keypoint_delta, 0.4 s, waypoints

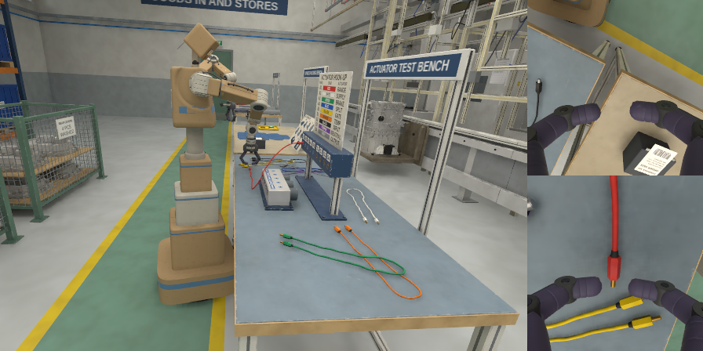R -59 516 1748, -1 99 14, -100 0 -7, 23, tips 0 -20 130, 0 19 130. L -224 310 2141, 0 100 0, -58 0 82, 25, tips 0 21 130, 0 -21 130. Base. Camera 550, 2 32 95, 100 -5 0

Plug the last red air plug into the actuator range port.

R500535498495499502506499503t500501500i500497500 L500500500503500496497500503t500500500i500500500 B500500500
